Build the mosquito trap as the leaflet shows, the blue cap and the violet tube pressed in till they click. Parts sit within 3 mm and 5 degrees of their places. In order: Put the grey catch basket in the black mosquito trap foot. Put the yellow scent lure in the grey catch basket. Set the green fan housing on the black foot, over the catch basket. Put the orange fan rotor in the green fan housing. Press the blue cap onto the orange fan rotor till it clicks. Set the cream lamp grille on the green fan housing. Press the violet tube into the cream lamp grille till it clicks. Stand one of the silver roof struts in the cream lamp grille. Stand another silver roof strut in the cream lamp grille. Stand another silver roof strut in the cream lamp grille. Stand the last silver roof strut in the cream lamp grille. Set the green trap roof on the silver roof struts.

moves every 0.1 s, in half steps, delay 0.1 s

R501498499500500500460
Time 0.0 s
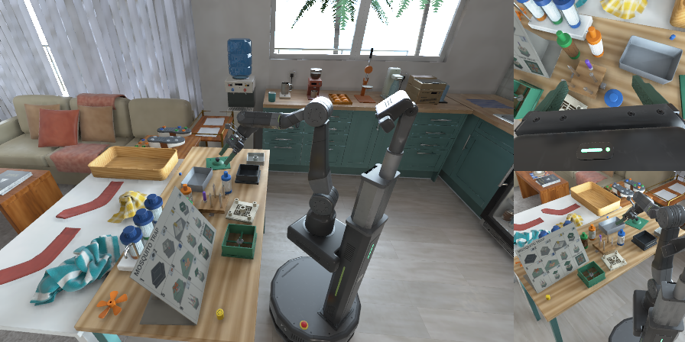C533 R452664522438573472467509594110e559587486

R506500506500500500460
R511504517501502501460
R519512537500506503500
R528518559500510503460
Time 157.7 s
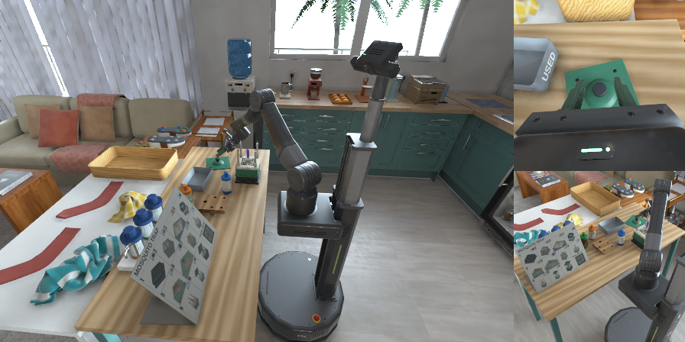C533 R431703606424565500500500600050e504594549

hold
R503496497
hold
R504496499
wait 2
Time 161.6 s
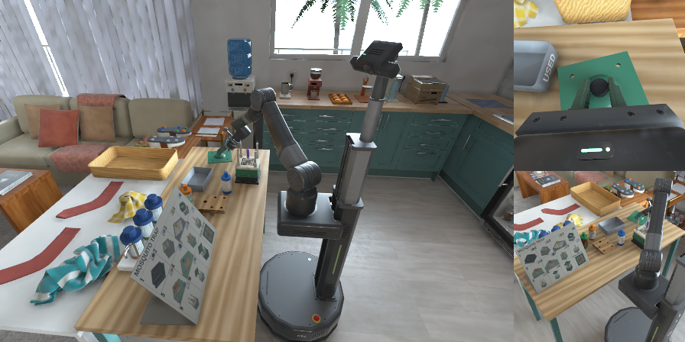C533 R434698608424565502503501600029e507591548

R573428525500512500500
R573428519500512500500
R572426512503512500500
R572424503503512500500
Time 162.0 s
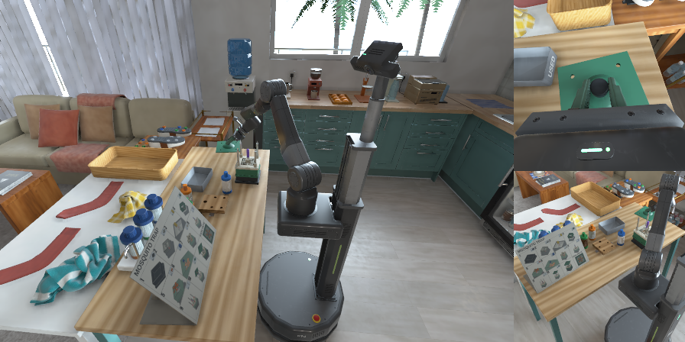C533 R450683613425565509513501599029e518580542

R571422493500510500500
R567422483500510500500
R563424473500508500500
R560426462500506500500
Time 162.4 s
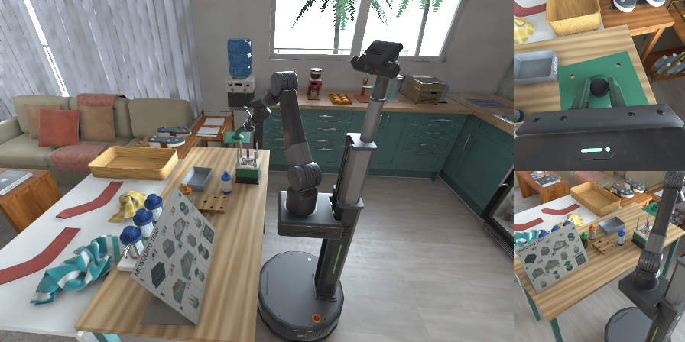C533 R466666612426565516521500598029e529569531

R558426453500506500500
R552428448500506500500
R550432445
R547448447500502500500
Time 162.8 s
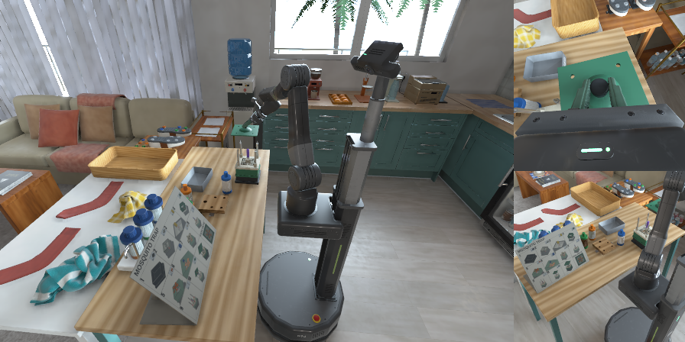C533 R479650603427565520526500596029e538559514

R544470453500504500500
R532504464
R519534476
R507540487
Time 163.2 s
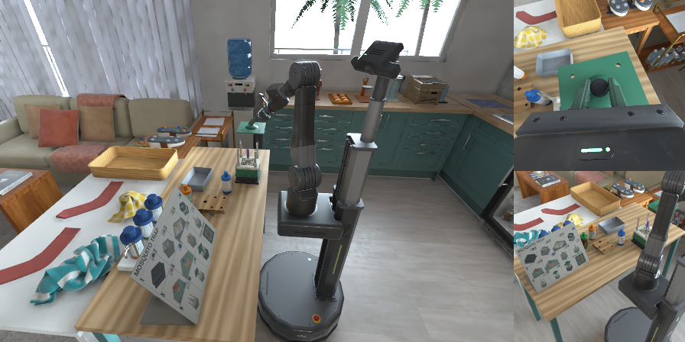C533 R488643593427565522528500596029e544555502

R503530494
R500516497
hold
hold
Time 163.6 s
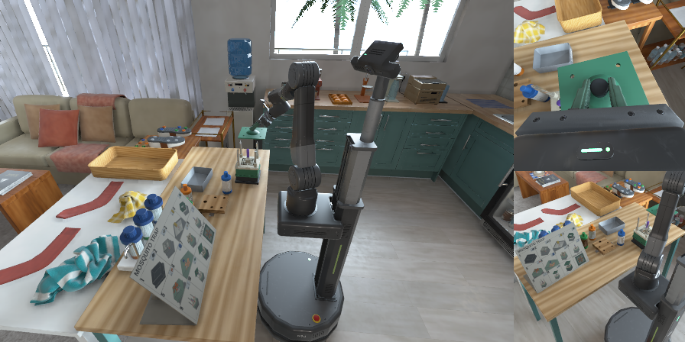C533 R489650592427565521528500596029e543556504

hold
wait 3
R497498497
hold
hold
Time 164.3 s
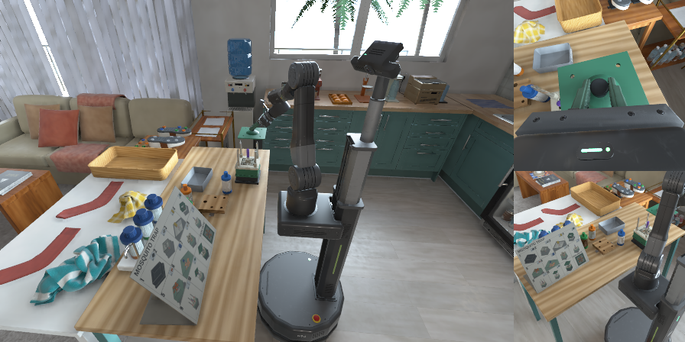C533 R489650592427565521528500596029e543556504

hold
R499500487
R494500473
R489498450500502500500
R483498430
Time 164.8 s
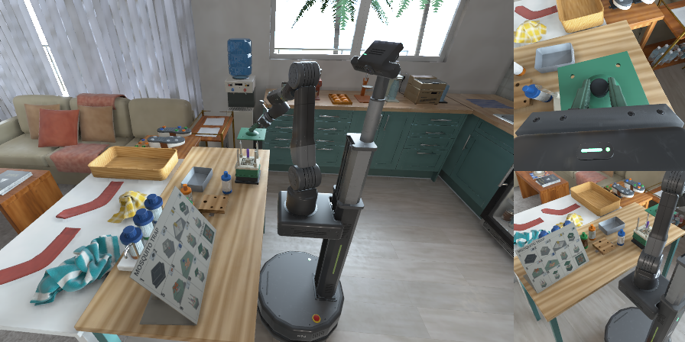C533 R488651588427565521529500596029e543555502

R478498416
R478500413
R482504426
R487510446
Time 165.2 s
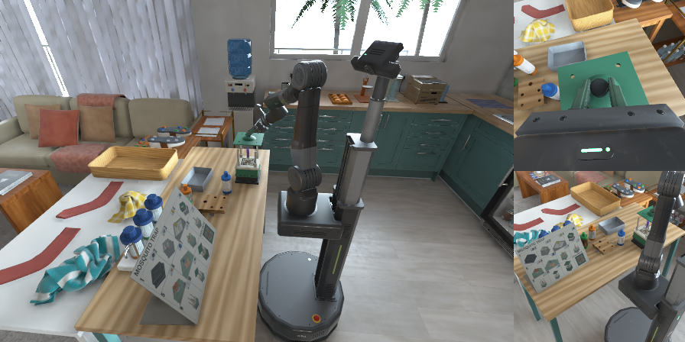C533 R483651570427565522529500596029e546553489

R492516472
R496522490
R500522500
R501520499
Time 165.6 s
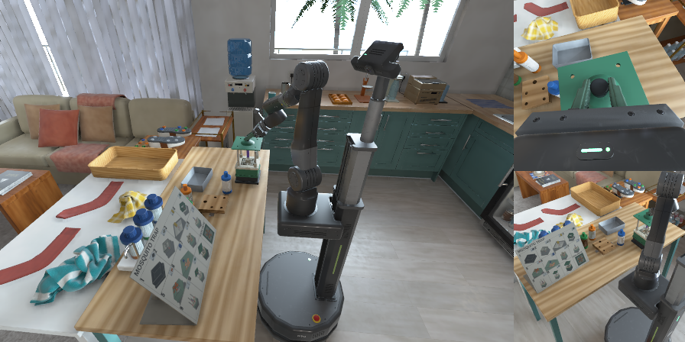C533 R482655565427565522529500596029e547552486

R500518497
R500518497
R500512500
hold
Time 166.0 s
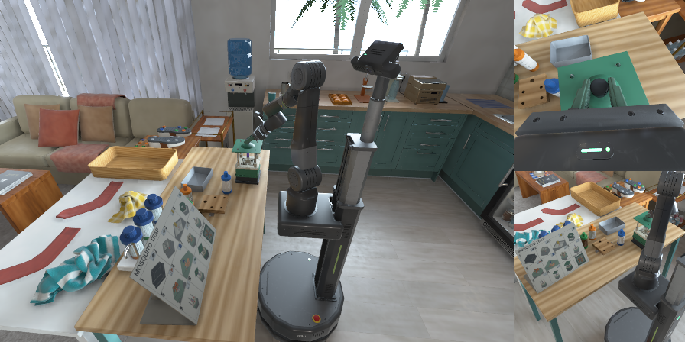C533 R482659565427565522529501596029e545553490

hold
hold
R500498497500500500515
hold
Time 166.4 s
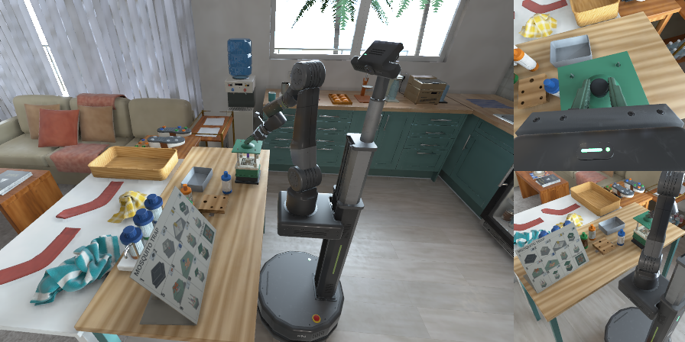C533 R482659565427565522529501596029e545553490

hold
hold
hold
hold
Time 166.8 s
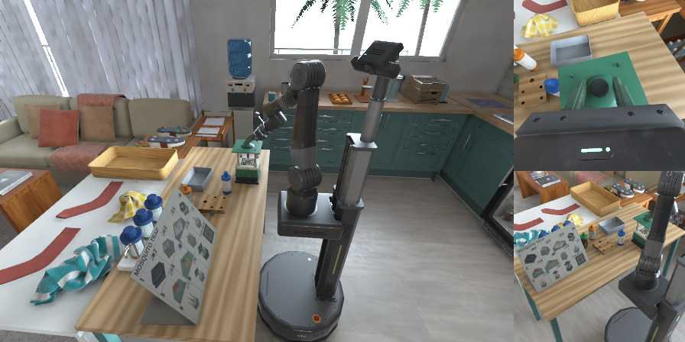C533 R482659565427565522529501596044e545553490

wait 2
R499488499
R500470497
R504444496
R510424490500500500540
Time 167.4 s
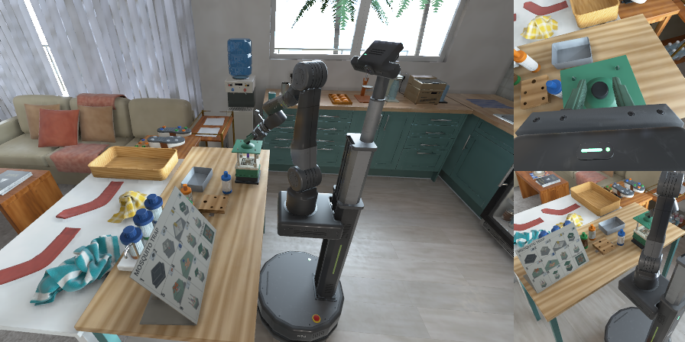C533 R482655565427565522529501596044e546552488

R525422479500500500540
R536432471500500500540
R535452475500500500540
R523474484500500500525
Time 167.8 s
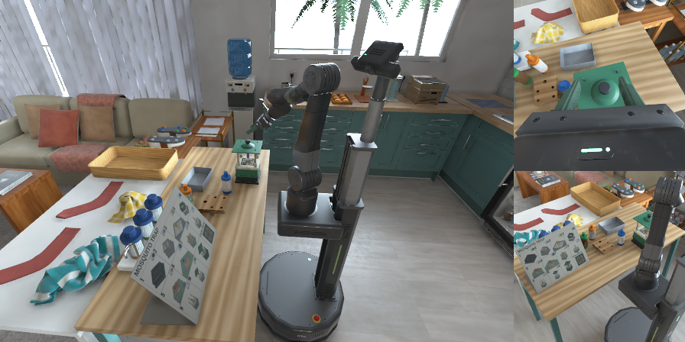C533 R488639561427565522529501596076e553552472

R509490492
R500498497
hold
hold
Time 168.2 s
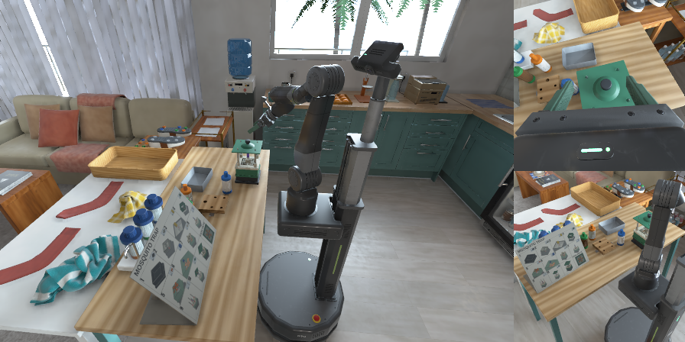C533 R490637559427565522529501596090e555552467

hold
hold
hold
hold
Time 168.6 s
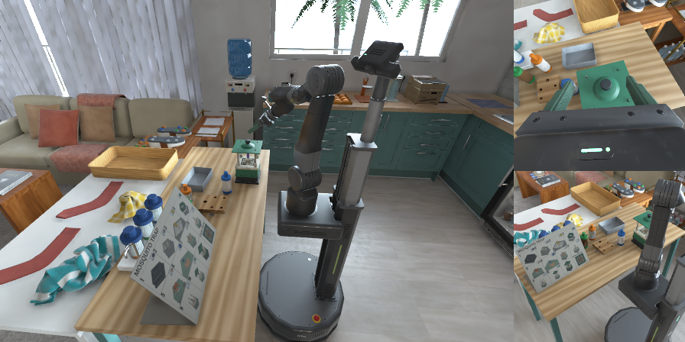C533 R490637559427565522529501596090e555552468

hold
hold
hold
hold
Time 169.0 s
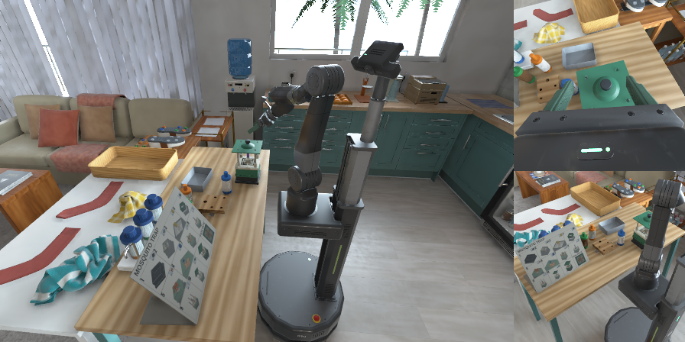C533 R490637559427565522529501596090e555552468

done
